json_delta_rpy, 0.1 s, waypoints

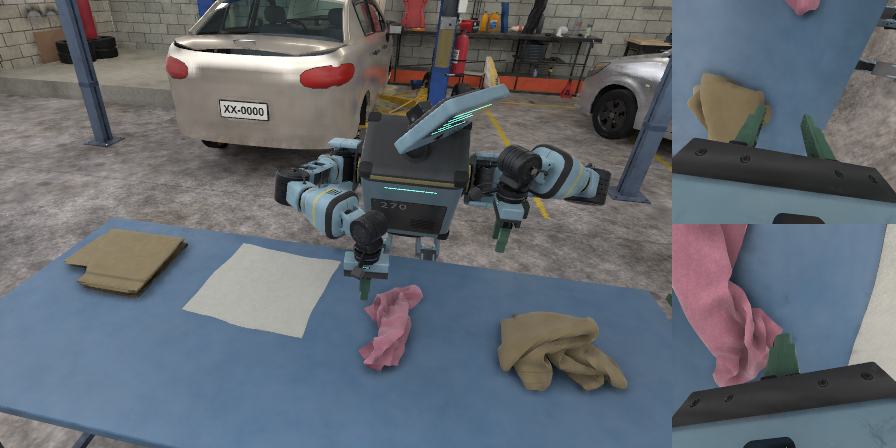R 583 -85 875, 0 0 -100, 11 -99 0, 0. L 496 232 1039, -2 0 -100, -100 -1 2, 50. Base. Camera 1420 2 1588, -84 -17 -51, -21 98 2

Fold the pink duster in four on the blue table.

{"right": {"position": {"x": 0.2, "y": 3.1, "z": -20.0}, "rotation": {"roll": 0.0, "pitch": -0.1, "yaw": -1.0}}, "left": {"position": {"x": 0.1, "y": 0.0, "z": -0.1}, "rotation": {"roll": -0.1, "pitch": -0.1, "yaw": 0.7}}, "base": {"forward": 0.0, "left": 0.6, "turn_left": 0.0}}
